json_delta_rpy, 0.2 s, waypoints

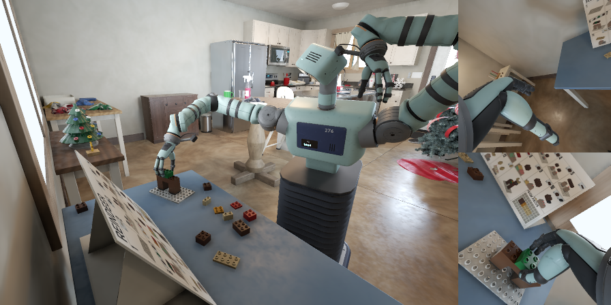R 572 -457 830, 2 -1 -100, 100 9 2, 41, tips 13 13 104, 20 66 105, 5 66 105. L 330 151 1136, 0 0 -100, -82 -57 0, 81, tips 13 10 103, 18 -89 104, 3 -90 105. Base. Camera 1060 188 1194, -77 -54 -34, -58 82 0

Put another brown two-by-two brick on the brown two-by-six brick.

{"right": {"position": {"x": 8.9, "y": 23.1, "z": 18.1}, "grip": 0.53, "thumb": {"thumb_x": 0.4, "thumb_y": -0.9, "thumb_z": 0.0}, "index": {"index_x": 0.0, "index_y": 1.0, "index_z": 0.0}, "middle": {"middle_x": -0.1, "middle_y": 0.8, "middle_z": 0.0}}, "left": {"position": {"x": -0.3, "y": 0.6, "z": -0.1}, "rotation": {"roll": -0.3, "pitch": 0.1, "yaw": -0.2}}, "base": {"forward": -0.4, "left": 0.4, "turn_left": 0.0}}
